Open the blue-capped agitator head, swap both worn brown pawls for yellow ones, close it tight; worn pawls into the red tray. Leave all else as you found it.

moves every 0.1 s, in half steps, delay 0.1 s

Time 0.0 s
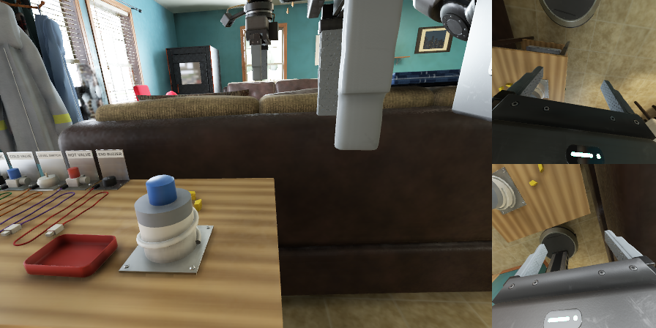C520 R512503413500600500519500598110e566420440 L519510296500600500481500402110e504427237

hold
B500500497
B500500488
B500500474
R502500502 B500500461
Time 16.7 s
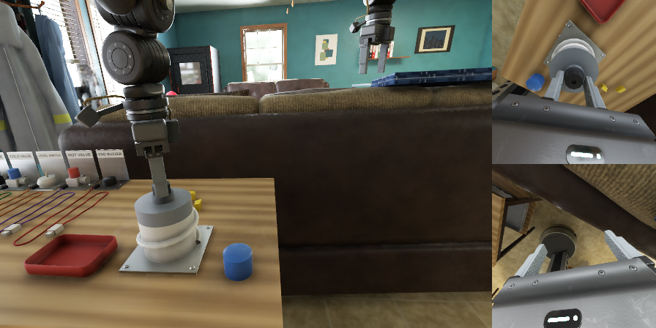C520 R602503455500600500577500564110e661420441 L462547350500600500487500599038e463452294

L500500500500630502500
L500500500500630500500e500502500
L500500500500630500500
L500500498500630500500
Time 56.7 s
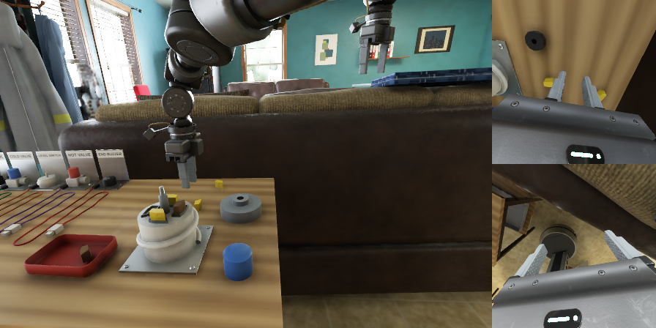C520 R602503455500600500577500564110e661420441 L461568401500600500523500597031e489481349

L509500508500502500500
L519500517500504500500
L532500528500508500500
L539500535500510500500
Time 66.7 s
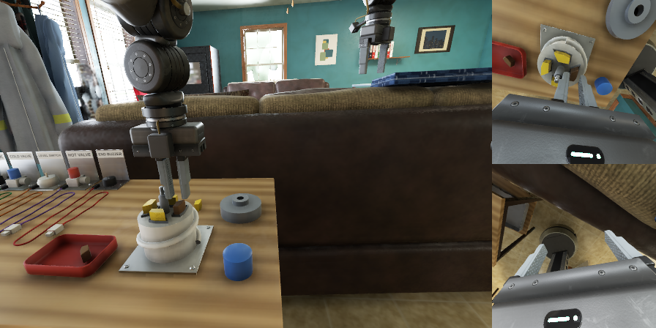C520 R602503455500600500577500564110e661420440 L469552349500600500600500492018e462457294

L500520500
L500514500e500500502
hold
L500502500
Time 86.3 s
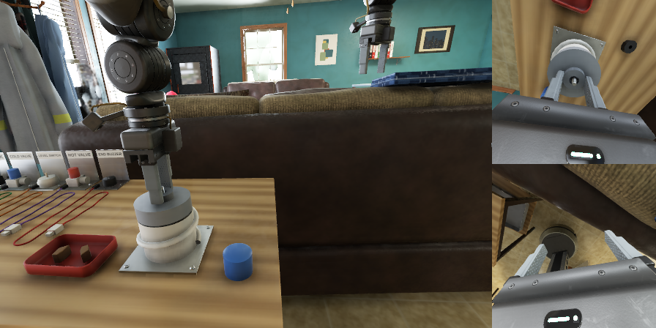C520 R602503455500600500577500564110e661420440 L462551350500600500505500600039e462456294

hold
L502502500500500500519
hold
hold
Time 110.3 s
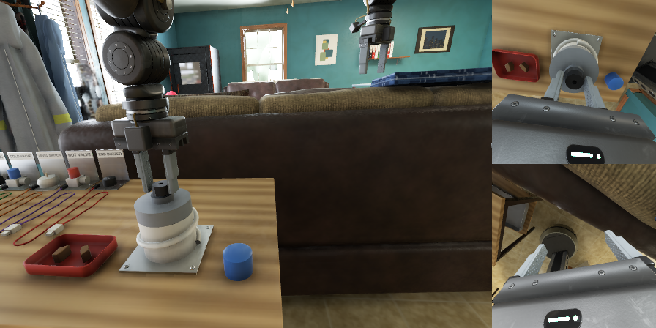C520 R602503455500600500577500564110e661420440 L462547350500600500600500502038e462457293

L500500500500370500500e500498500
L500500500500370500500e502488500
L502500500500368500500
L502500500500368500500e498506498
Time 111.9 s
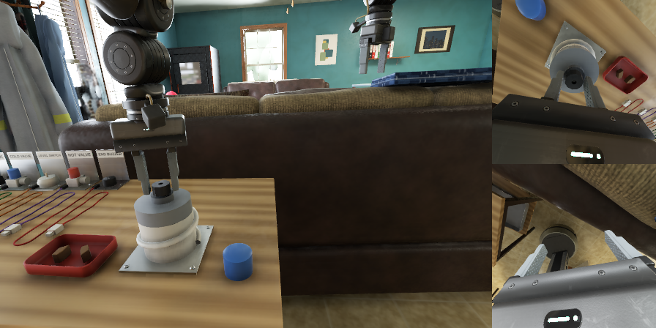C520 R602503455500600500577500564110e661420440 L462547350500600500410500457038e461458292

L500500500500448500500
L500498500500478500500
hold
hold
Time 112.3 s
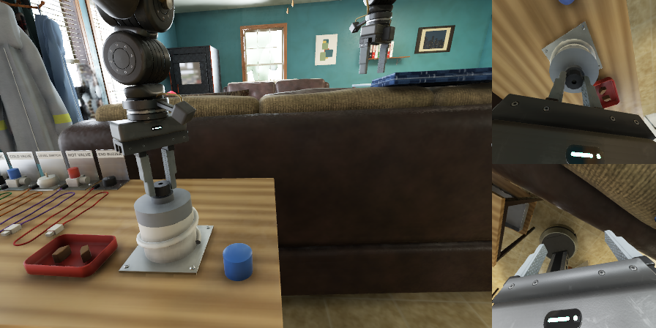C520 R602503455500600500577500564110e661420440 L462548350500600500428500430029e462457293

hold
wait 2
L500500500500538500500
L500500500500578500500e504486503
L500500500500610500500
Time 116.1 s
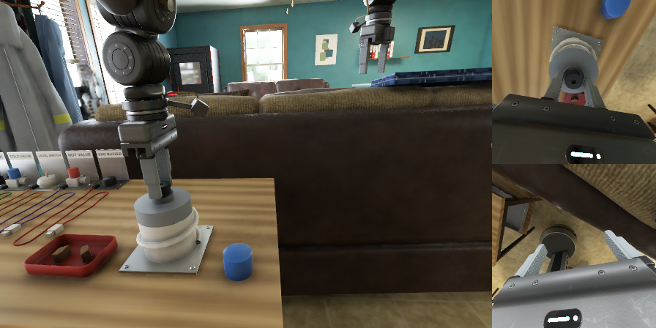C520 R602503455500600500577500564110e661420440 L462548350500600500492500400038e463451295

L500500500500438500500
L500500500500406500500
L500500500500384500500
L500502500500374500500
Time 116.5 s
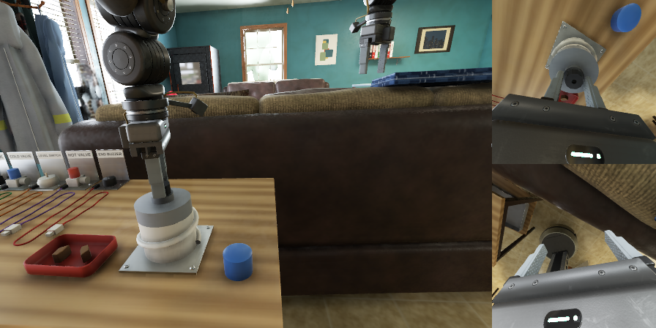C520 R602503455500600500577500564110e661420440 L461548350500600500538500407038e463454294

L500500500502372500500
L502500498502372500500e497512495
L502500500500370500500
L500500500500372500500
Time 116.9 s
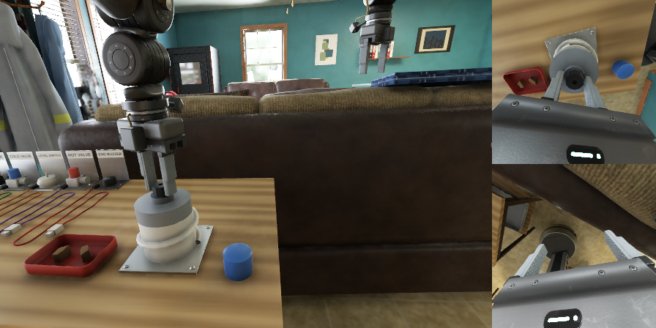C520 R602502455500600500577500564110e661420440 L462548350500600500595500470038e462457293

L500500500500372500500e500502500
L500500500500372500500e502492500
L500500500500372500500
L500498500500370500500
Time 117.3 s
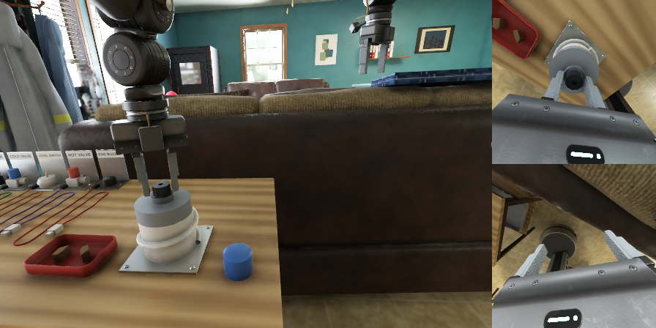C520 R602503455500600500577500564110e661420440 L462548350500600500584500555038e462457293

L500500498500372500500e500498500
L500500500500372500500
L500500500500372500500e500498500
L500500500500370500500e500500500
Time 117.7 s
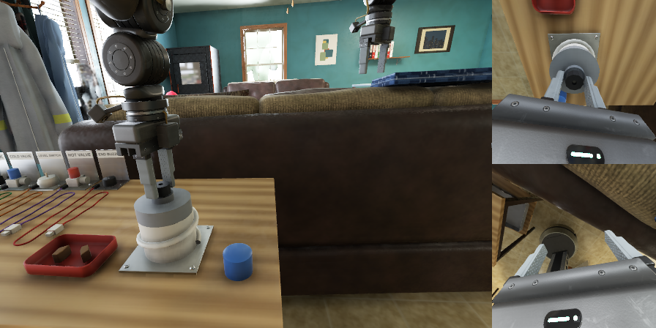C520 R602502455500600500577500564110e661420440 L462548350500600500510500599038e462458293

L500500500500376500500e502492500
L502498500500400500500
L500498500500432500461
L500500500500464500500
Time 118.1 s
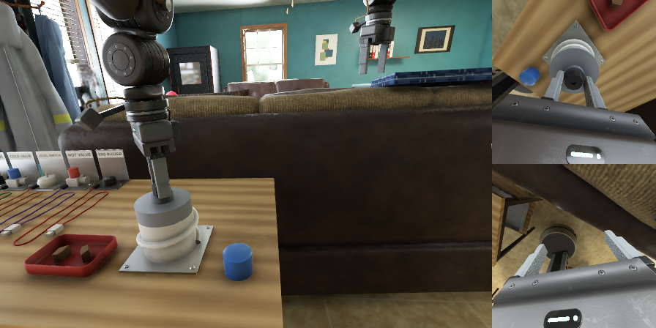C520 R602503455500600500577500564110e661420440 L462548350500600500439500579038e462457293

hold
L500500500
hold
hold
L500500500500534500500
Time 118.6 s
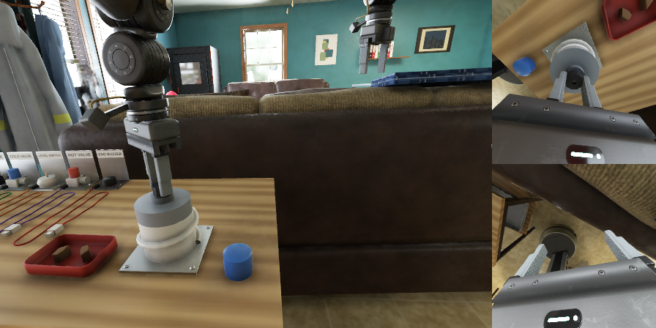C520 R602503455500600500577500564110e661420440 L462548350500600500431500572028e462458293

L500500500500572500500e502486500
L500500500500604500500
L500500500500620500500
L500500500500628500500
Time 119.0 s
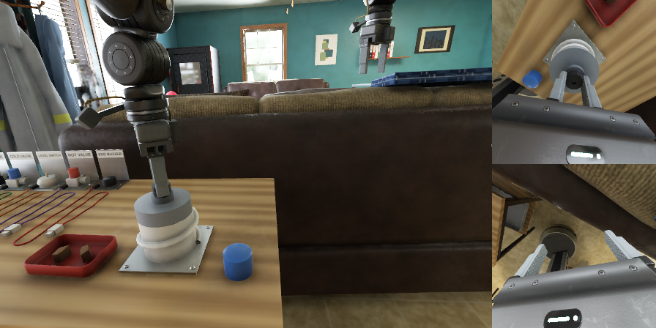C520 R602503455500600500577500564110e661420440 L462548350500600500475500597028e462455293

L500500500500630500500e505480505
L500500500500630500500
L500500500500630500500
L500500500500630500500e499502496
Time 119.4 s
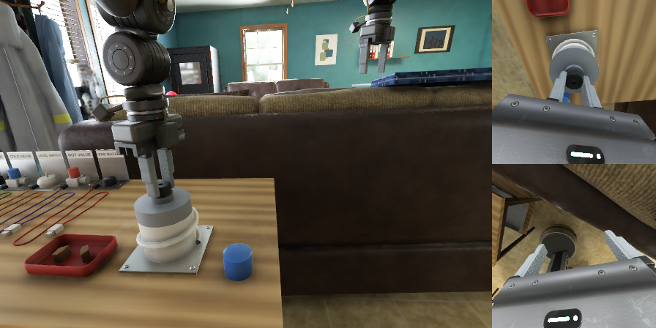C520 R602503455500600500577500564110e661420440 L462548350500600500560500580028e463452294

L500500500500630500500
L500500500500630500500
L500500500500630500500e498504498
L500500500500630500500
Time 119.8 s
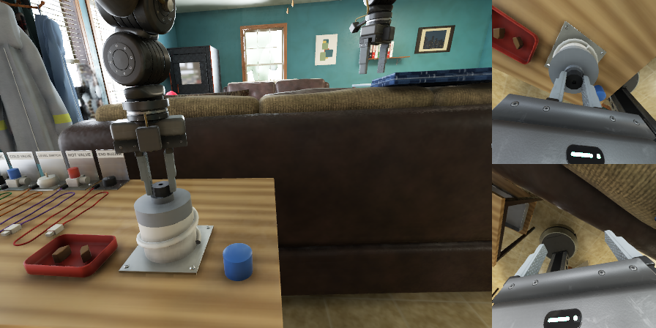C520 R602502455500600500577500564110e661420440 L462548350500600500600500503028e463453294

L500500500500628500500
L500500500500608500500
L500500500500582500500e498506498
L500500500500550500500
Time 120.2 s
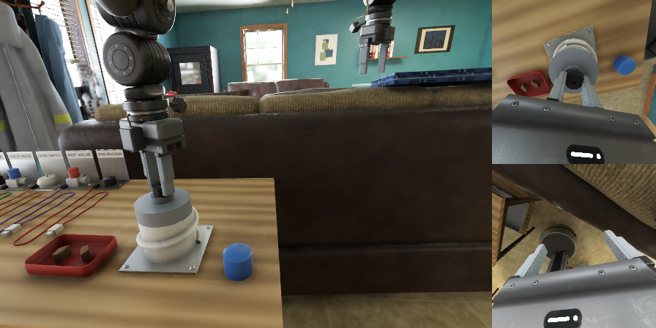C520 R602503455500600500577500564110e661420440 L462548350500600500574500432029e463453294

L500500500500524500500
hold
hold
L500500500500506500515
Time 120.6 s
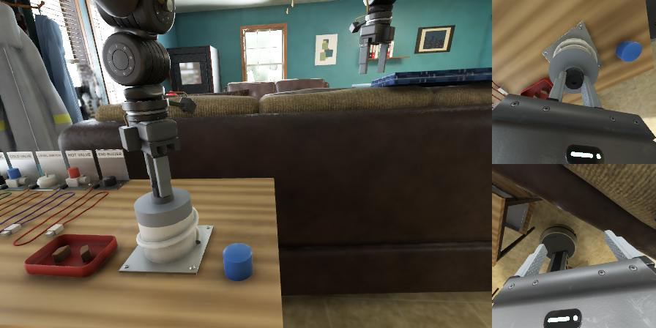C520 R602502455500600500577500564110e661420440 L462548350500600500564500423029e463453294

hold
hold
hold
L500496500
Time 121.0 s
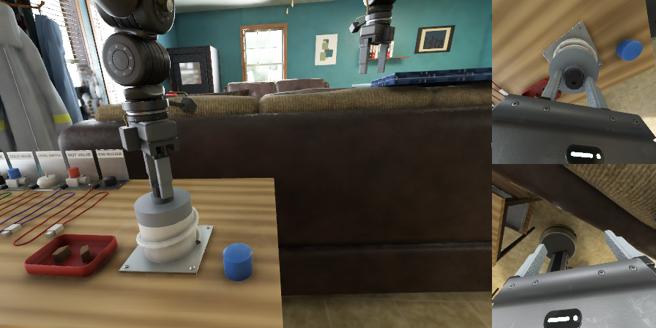C520 R602503455500600500577500564110e661420440 L462548350500600500562500422044e463453294

L500484500
L505468497
L522456488
L546456477500500500526
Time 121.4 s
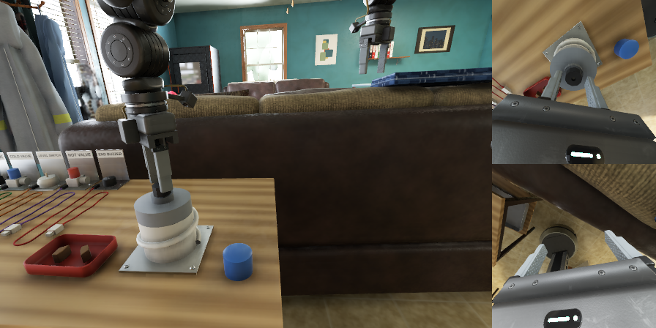C520 R602503456500600500577500564110e661420440 L463543349500600500562500421044e463450292

L575476462
L596504451
L598536450
L589558454e493526505
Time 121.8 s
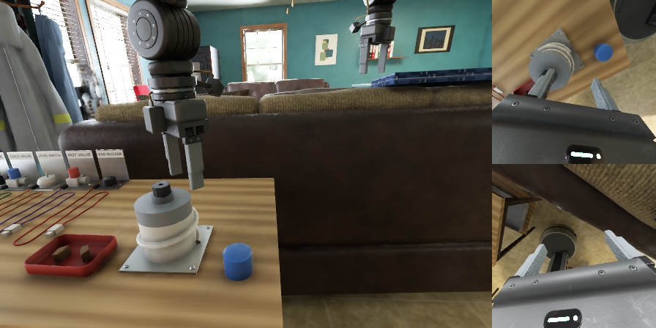C520 R602502455500600500577500564110e661420440 L480542341499600500562501421070e463450287

L573574462
L558578471
L544572479
L531556485
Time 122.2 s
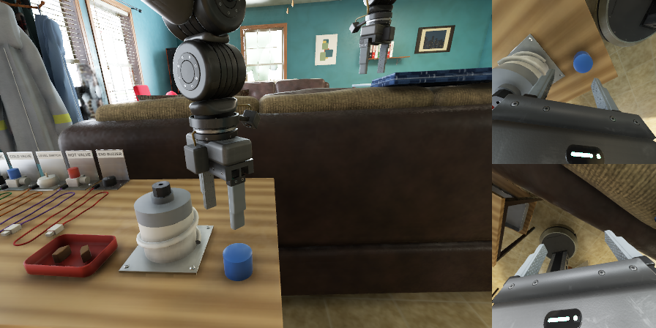C520 R602503456500600500577500564110e661420440 L492557334500600500562500421070e461459291

L520538489
L514524492
L507512495
L502504498
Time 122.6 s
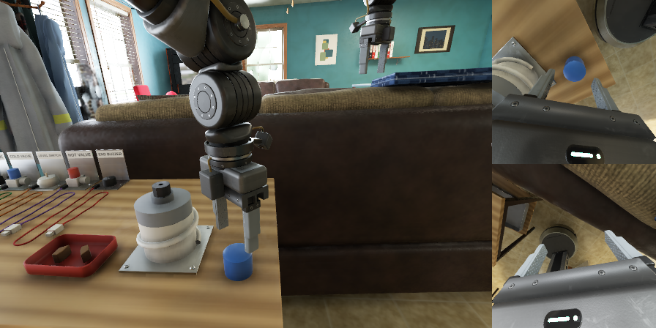C520 R602503455500600500577500564110e661420440 L496563333500600500562500421070e461463293

hold
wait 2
L500514500
L498532498
L498546498
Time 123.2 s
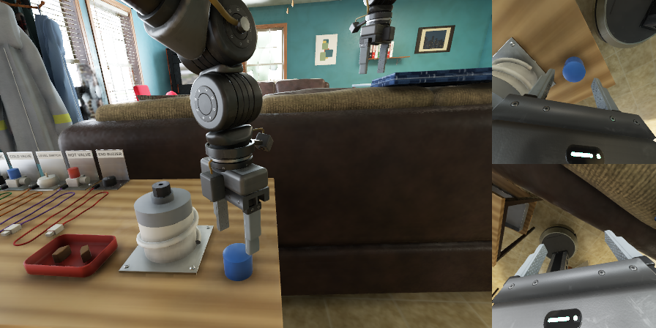C520 R602502455500600500577500564110e661420440 L496565333500600500562500421070e461466294

L500548500
L500544500e498546502
L500536500e496542497
L500526500
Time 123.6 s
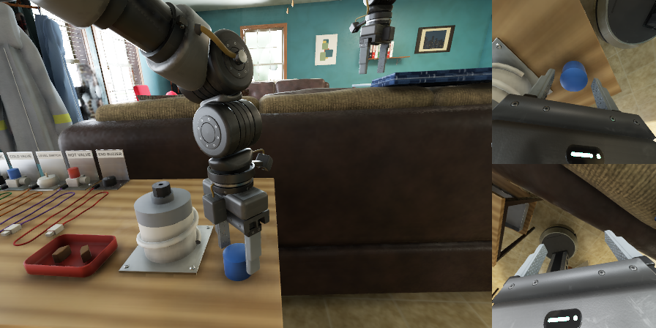C520 R602502456500600500577500564110e661420441 L495574333500600500562500421070e460474294

L500518500
hold
hold
hold
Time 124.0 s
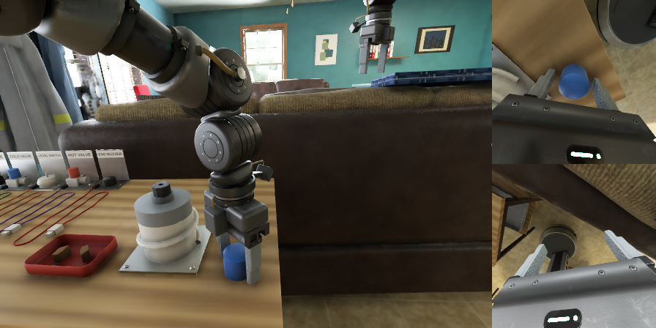C520 R602503455500600500577500564110e661420440 L495577333500600500562500421070e460476294

L500500500500500500460
L500500500500500500460
L500500500500500500460
L500500500500500500460
L500500500500500500460
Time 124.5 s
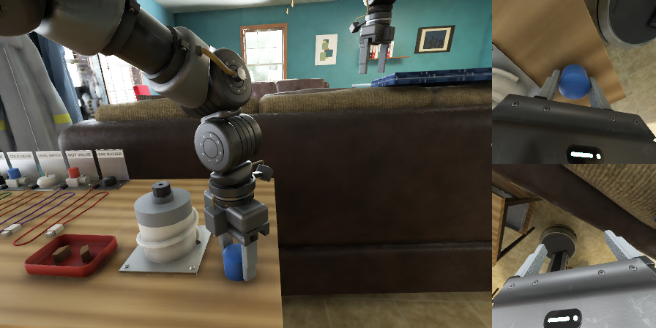C520 R602503455500600500577500564110e661420440 L495577333500600500562500421048e460476294

L500500500500500500490
L500500500500500500490
L500500500500500500490
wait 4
L500484500
L500466500
L496440501
L489422504
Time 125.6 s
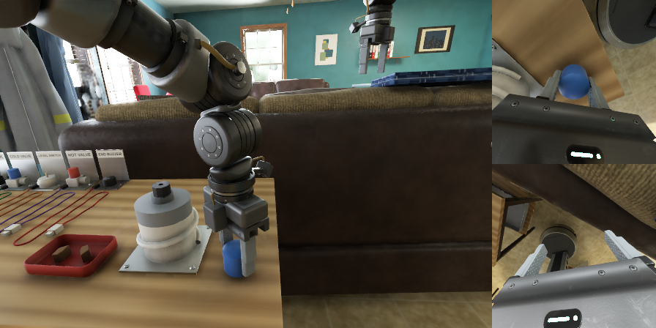C520 R602503455500600500577500564110e661420440 L495573333500600500562500421047e460472293

L471406515
L455400525e506426477
L440400532e508426475
L433406535
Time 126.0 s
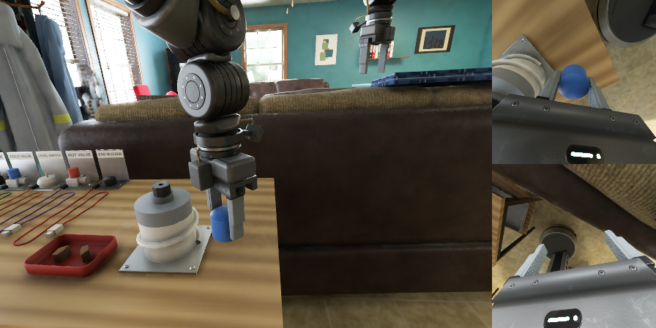C520 R602503455500600500577500564110e661420440 L489554336500600500562500421047e461458288

L422420540
L415438544e513450508
L411464544e512460522
L418486543
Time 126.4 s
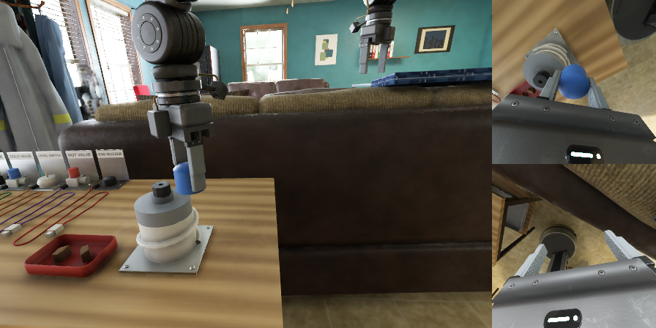C520 R602502455500600500577500564110e661420440 L473539344501600500562500421047e463448288

L438514532
L462534520
L483536507
L494526501
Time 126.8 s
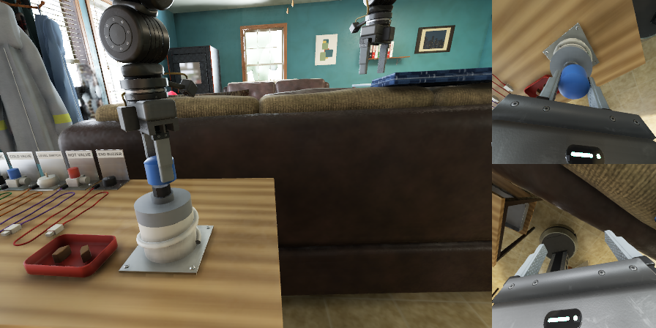C520 R602503456500600500577500564110e661420440 L462542350500600500562499421047e463451293

L500512500
hold
hold
hold
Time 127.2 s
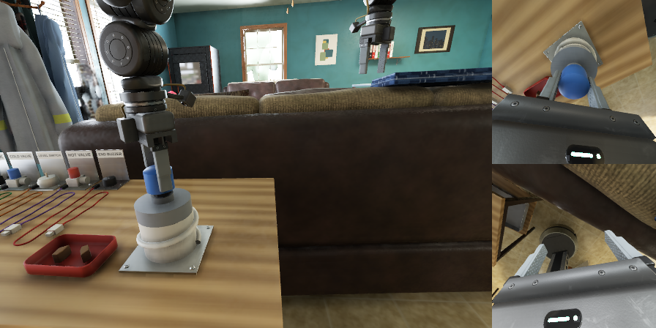C520 R602503455500600500577500564110e661420440 L461545350500600500562500421047e463452293

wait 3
L500510500
L500518500
L500520500
L500514500
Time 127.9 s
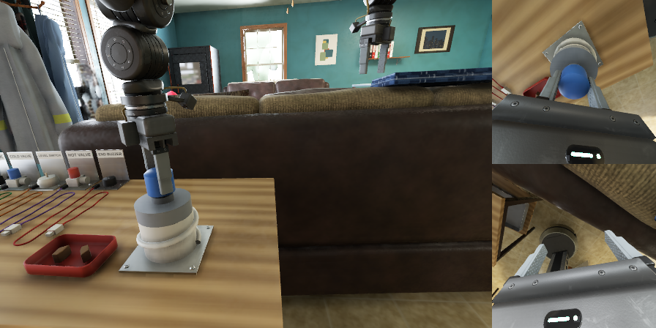C520 R602503455500600500577500564110e661420440 L461547350500600500562500421047e463454294

L500508500
hold
hold
L502506500
